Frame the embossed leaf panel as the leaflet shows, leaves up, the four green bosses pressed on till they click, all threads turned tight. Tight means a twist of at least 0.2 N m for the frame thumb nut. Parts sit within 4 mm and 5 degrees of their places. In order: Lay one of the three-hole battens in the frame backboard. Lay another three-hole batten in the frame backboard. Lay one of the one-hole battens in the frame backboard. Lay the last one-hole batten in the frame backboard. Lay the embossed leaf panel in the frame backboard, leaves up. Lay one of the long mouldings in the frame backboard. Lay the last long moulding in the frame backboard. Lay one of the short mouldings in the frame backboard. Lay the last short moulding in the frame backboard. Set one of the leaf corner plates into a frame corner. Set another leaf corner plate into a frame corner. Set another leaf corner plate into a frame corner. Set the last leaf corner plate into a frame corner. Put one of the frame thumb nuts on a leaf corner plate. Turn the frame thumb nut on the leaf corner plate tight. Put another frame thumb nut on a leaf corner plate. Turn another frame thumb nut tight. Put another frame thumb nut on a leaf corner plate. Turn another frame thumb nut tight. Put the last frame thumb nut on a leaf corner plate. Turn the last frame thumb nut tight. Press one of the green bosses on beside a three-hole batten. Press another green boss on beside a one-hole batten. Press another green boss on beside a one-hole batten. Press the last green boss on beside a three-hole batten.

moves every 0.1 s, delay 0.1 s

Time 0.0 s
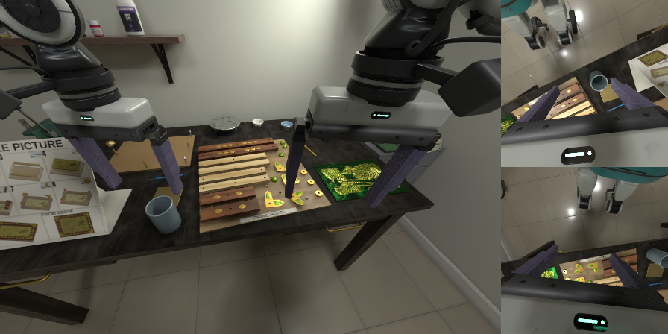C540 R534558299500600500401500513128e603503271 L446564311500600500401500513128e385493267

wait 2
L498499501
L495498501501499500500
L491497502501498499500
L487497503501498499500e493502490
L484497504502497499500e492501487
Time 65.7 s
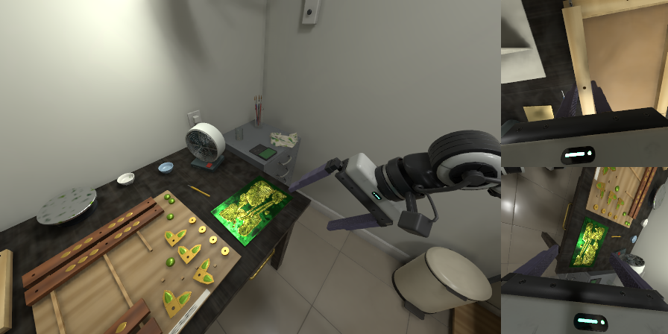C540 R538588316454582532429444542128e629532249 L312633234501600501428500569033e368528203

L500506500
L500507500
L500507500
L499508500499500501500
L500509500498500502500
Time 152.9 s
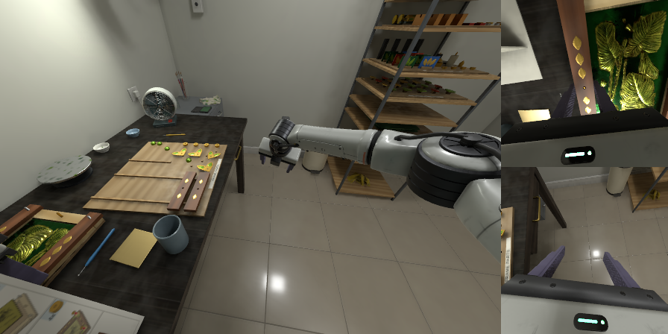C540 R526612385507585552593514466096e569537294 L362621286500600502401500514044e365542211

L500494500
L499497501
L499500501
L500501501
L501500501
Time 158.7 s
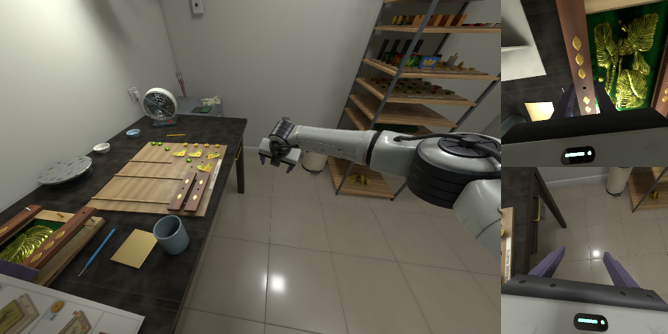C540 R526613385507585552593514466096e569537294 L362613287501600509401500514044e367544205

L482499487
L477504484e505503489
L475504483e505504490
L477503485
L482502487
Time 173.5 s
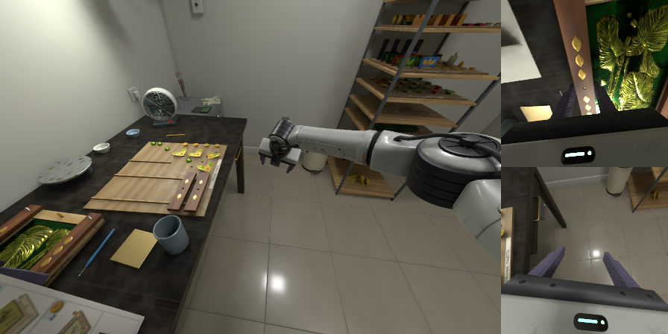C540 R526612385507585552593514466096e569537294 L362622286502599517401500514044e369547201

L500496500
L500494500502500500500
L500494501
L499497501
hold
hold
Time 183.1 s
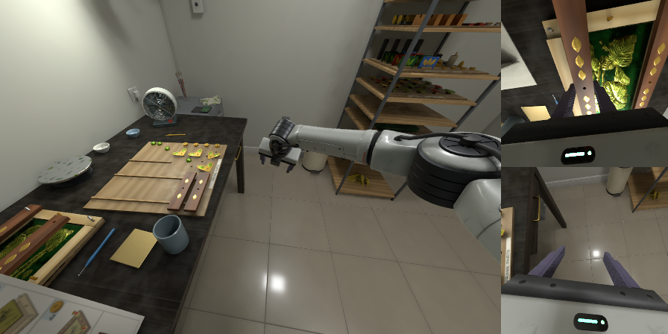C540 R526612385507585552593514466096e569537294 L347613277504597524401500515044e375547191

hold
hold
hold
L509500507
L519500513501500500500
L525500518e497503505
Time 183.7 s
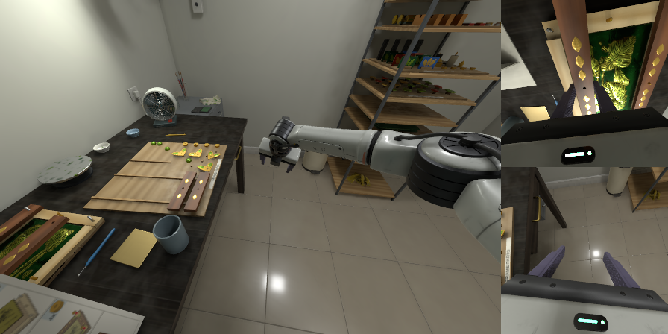C540 R526612385507585552593514466096e569537294 L350613279503597524401500514044e374547192

L528499520501500499500e495504509
L523501517501500499500
L516504511
L509505505
L503506501501500500500
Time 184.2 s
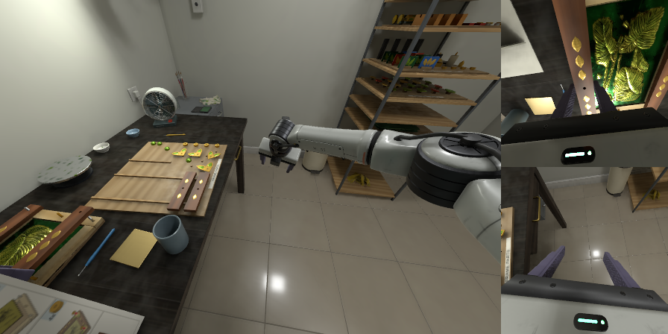C540 R526612385507585552593514466096e569537294 L362614287504597526401500514044e372548196

L500506500
L500506500
L500508500
L500511500
L500511500
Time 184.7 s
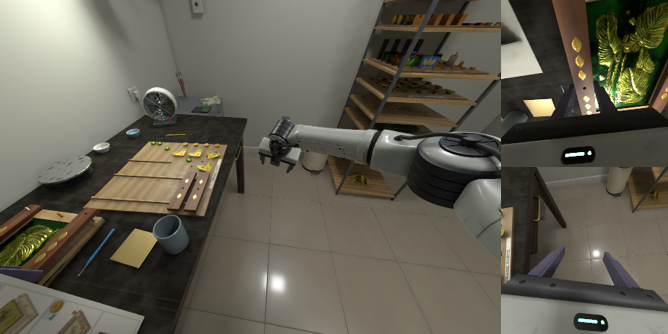C540 R526612385507585552593514466096e569537294 L362618287504596526401500514044e372548195

L500510500
L500506500
hold
hold
L500500500
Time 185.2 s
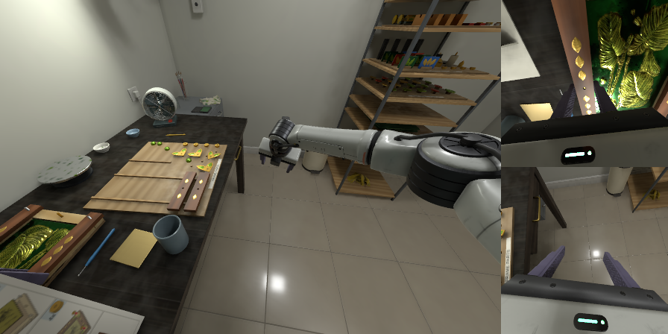C540 R526612385507585552593514466096e569537294 L362622287504597526401500514044e372548196

hold
L500498500
L500496500502500500500
L500494500503500500500e505505493
L500494500503500499500
L499497500
hold
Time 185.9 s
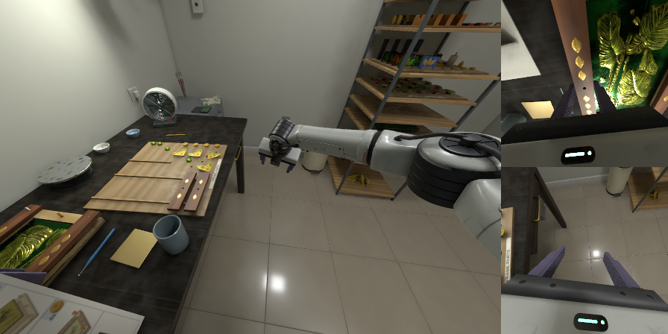C540 R526612385507585552593514466096e569537294 L362620287504595529401500514044e374550194

L499500500
L500500499
hold
L501501499
hold
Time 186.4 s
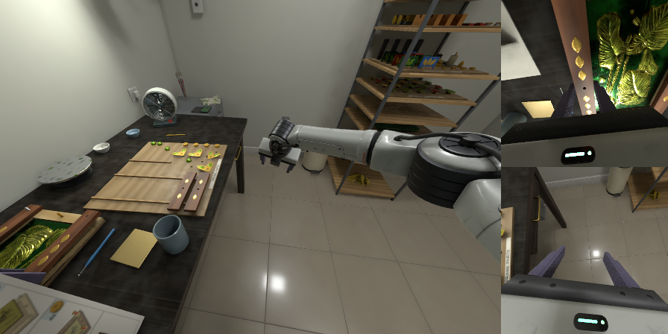C540 R526612385507585552593514466096e569537294 L362620287504595529401500514044e374550193

L501500500
L501500501
hold
L500500501
L499500501
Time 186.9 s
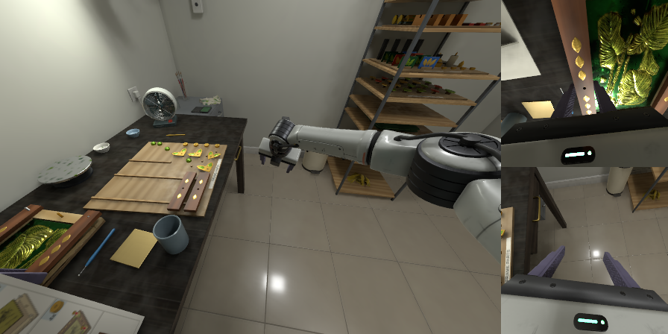C540 R526612385507585552593514466096e569537294 L362621287504596529401500514044e374550194

hold
L499500500
L499500499
hold
L500501499
L501502500
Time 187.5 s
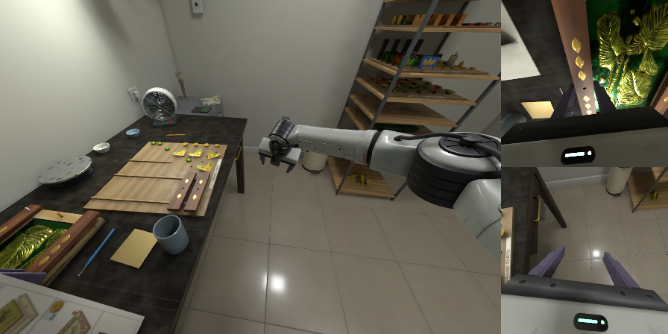C540 R526612385507585552593514466096e569537294 L362621287504596529401500514044e374549194

L501503500
L501504501
hold
hold
hold
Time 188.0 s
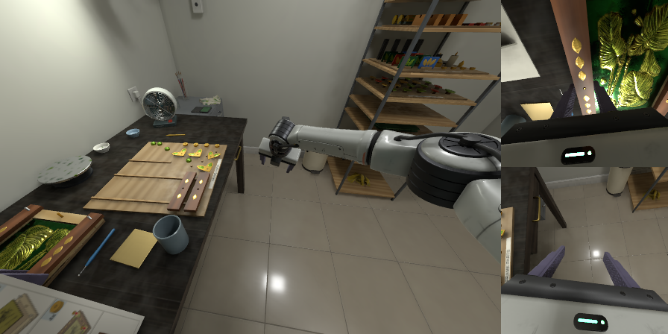C540 R526612385507585552593514466096e569537294 L362622287504596528401500514044e373549194

L500497500502500500500
L500495500503500500500
L500494501503500500500
L500494501502500500500
L499497500
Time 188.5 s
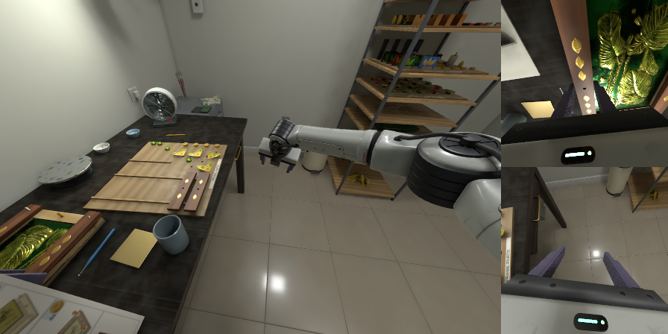C540 R526612385507585552593514466096e569537294 L362621287504595532401500514044e375550192

L499500500
L500501501
hold
L501500501
L502500500
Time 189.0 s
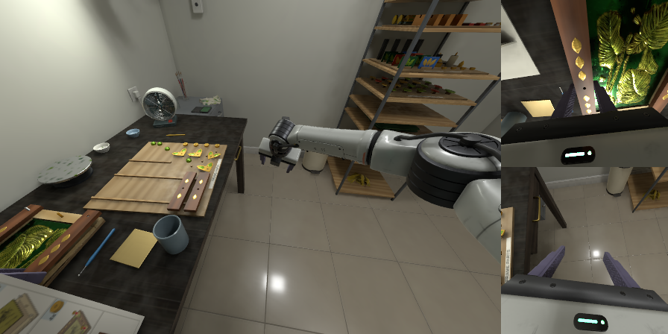C540 R526612385507585552593514466096e569537294 L362620287504595532401500514044e375550192

L502500499
L501500499
L500500498
L499501498
hold
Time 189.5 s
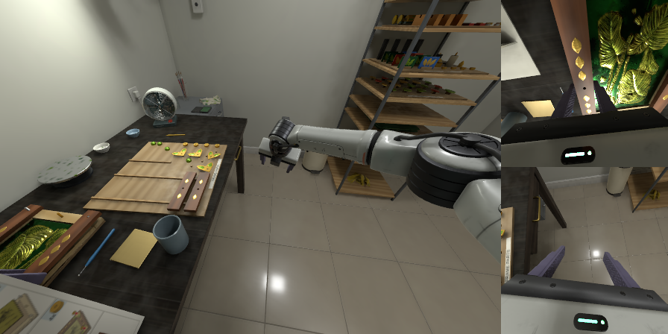C540 R526612385507585552593514466096e569537294 L362620287504595532401500514044e375550192

L498500500
L498500501
L499500502
L500500502500500500500
Le500504501
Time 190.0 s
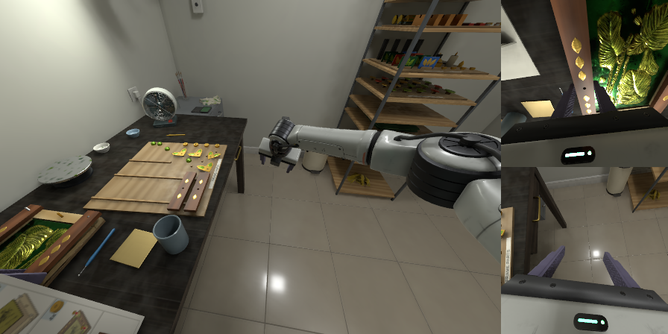C540 R526612385507585552593514466096e569537294 L362621287505595532401500514044e375550192

L501500500
L501501499
L501503499
L500504500
L500503500
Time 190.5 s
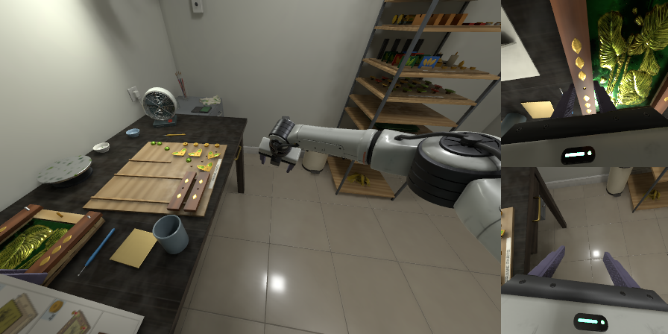C540 R526612385507585552593514466096e569537294 L362622287504595531401500514044e375550192

hold
hold
L500497500502500500500
L500495500
L500494501502500499500
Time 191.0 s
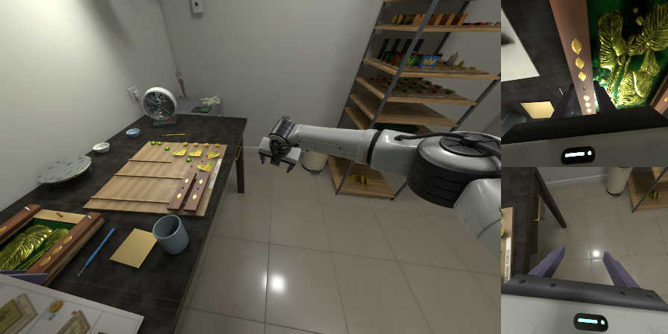C540 R526612385507585552593514466096e569537294 L362621287504594533401500514044e375550192

L500495501502500499500
hold
L499499500
L499500500
L500500499
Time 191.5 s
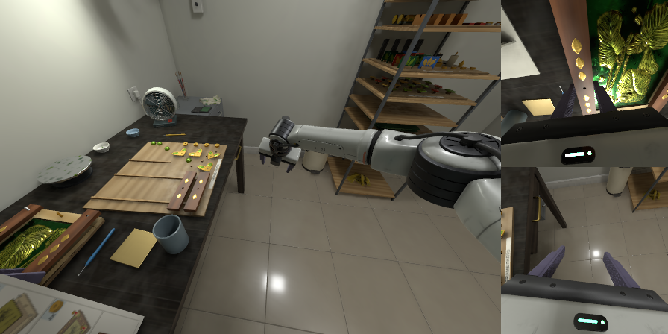C540 R526612385507585552593514466096e569537294 L362620287505594535401500514044e376551191

hold
L501500499
L501501500
L501501501
hold
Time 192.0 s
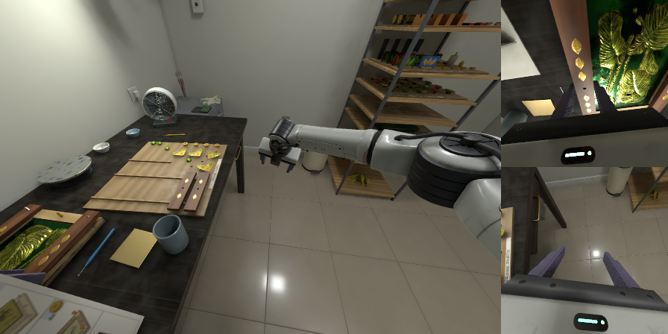C540 R526612385507585552593514466096e569537294 L362620287505594535401500514044e376551190

hold
L500500501
hold
L499500500
hold
hold
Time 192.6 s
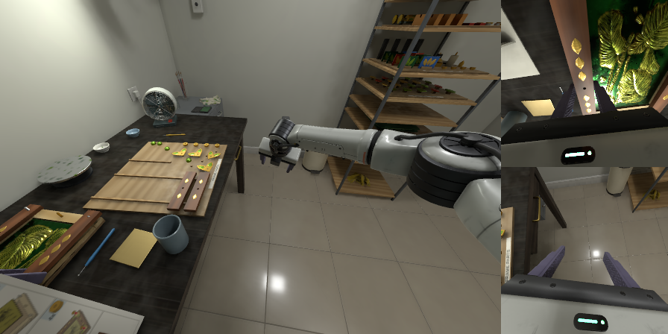C540 R526612385507585552593514466096e569537294 L362620287505594535401500514044e376551191

L500500499
hold
L501501500
L501503500
L500504500
hold
L500501500
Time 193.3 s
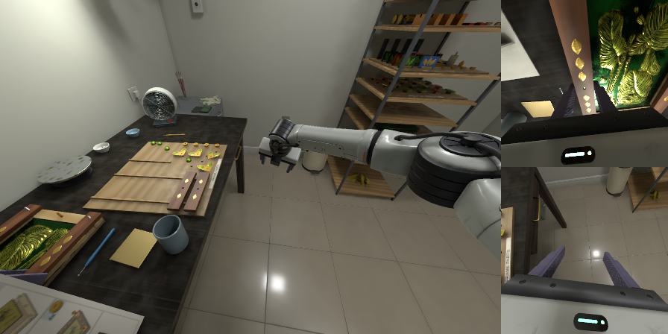C540 R526612385507585552593514466096e569537294 L362622287505594534401500514044e376551191

hold
hold
L500494500
L500488500502500500500
L500483500e503501496
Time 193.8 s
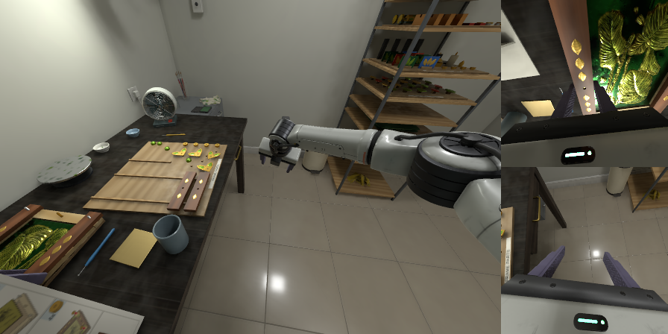C540 R526612385507585552593514466096e569537294 L362619287505593535401500514044e376550190

L501481501501500500500e502501497
L500480501502500500500e502500498
L498482501
L493490507
L486499514
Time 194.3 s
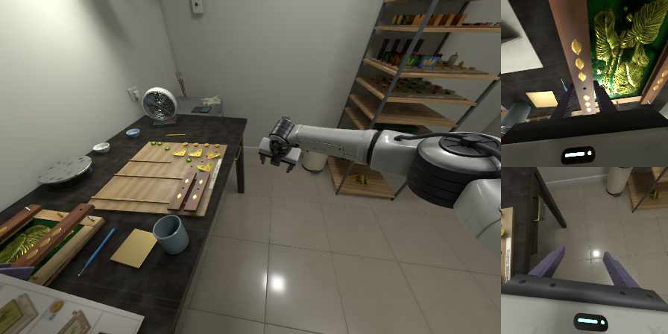C540 R526612385507585552593514466096e569537295 L361611288505593537401500514044e377551189

L481503518
L480503518
L483502516
L486502514
L492501508
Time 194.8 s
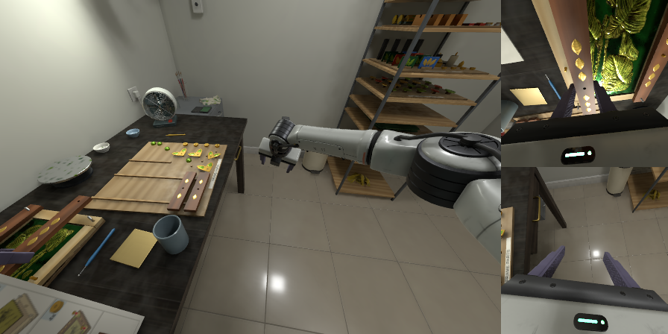C540 R526612385507585552593514466096e569537294 L352612297505593537401500514044e371549199

hold
L500499500
hold
hold
L510499490e506505490
L521499480
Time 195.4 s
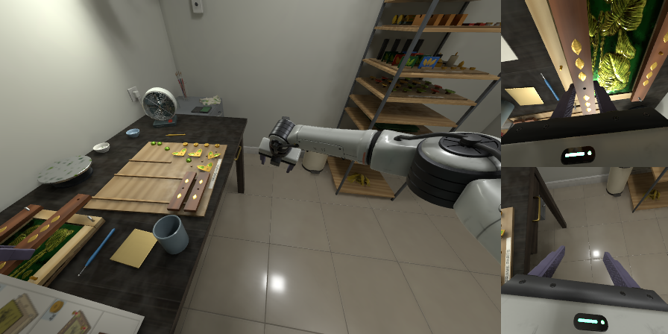C540 R526612385507585552593514466096e569537294 L351612297505593537401500514044e371550199

L526500475
L525502476500500499500
L516505485
L507508494
L502509499
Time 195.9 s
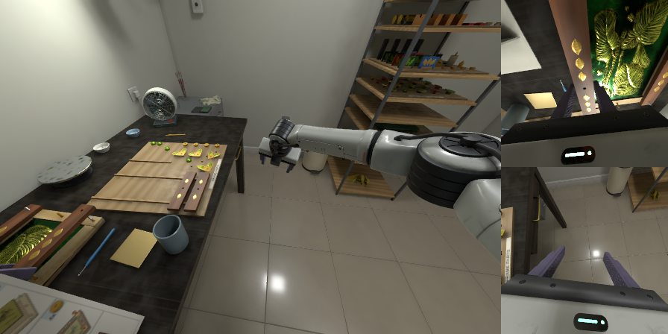C540 R526612385507585552593514466096e569537294 L362614287505593538401500514044e377550189

L500508500e501505500
L500509500
L499511499
L500513499
L501510500
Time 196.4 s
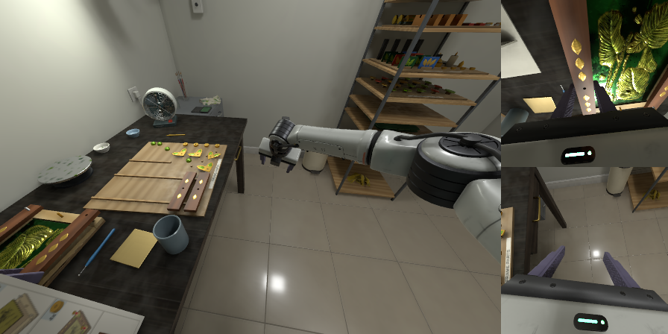C540 R526612385507585552593514466096e569537294 L362620287505593538401500514044e377552189

L500506500
hold
hold
hold
L500498500
L500495500502500500500
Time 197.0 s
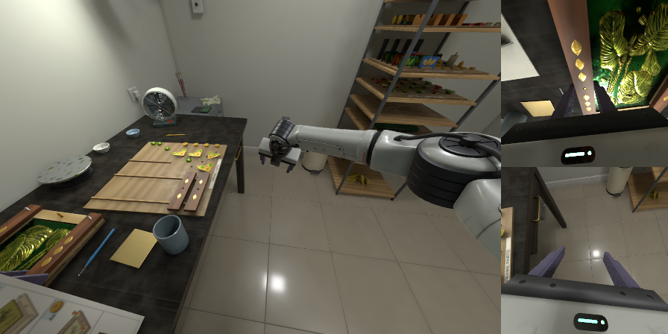C540 R526612385507585552593514466096e569537294 L362622287505593537401500514044e377552189

L500493500503500500500
L499494500
L499497501
L499500501
L499500500
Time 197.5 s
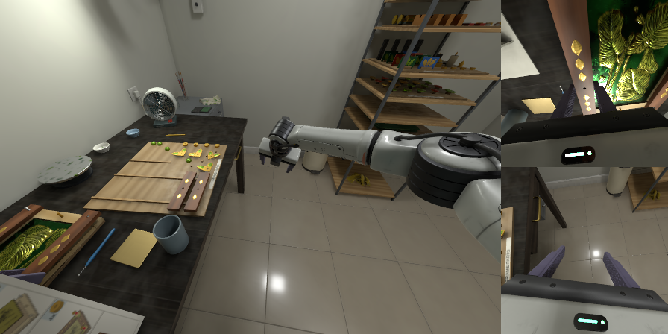C540 R526612385507585552593514466096e569537294 L362620287505592539401500514044e378552188

L500500499
hold
L501500499
hold
L502500500
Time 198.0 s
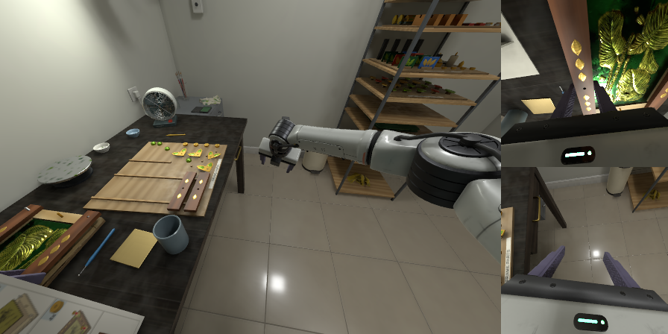C540 R526612385507585552593514466096e569537294 L362620287505592539401500514044e378552188

hold
L500500501
hold
L499500501
hold
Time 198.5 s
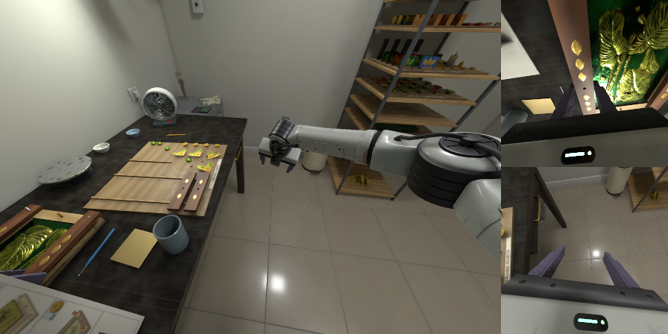C540 R526612385507585552593514466096e569537294 L362621287505592539401500514044e378552188

L499500500
L499500499
hold
L500501499
L501501500e502506499
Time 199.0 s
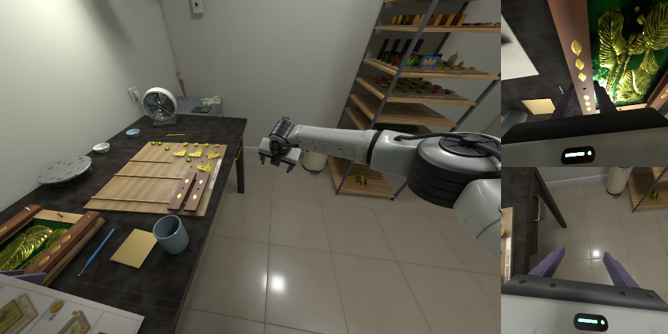C540 R526612385507585552593514466096e569537294 L362621287505592539401500514044e378552188

L501502500e501504500
L500503500
L500503500
hold
hold
